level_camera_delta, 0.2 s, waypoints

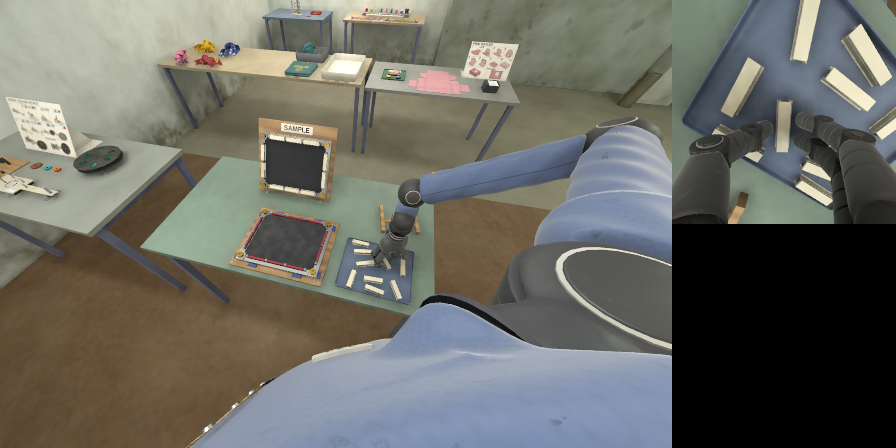R 208 840 451, -4 100 -1, -94 -4 -34, 28, tips 0 -26 177, 15 24 178, -15 24 178. Base. Camera 873, 0 80 60, 100 0 0

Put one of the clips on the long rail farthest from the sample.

R500504500500500500490t500506500i500495500m500495500
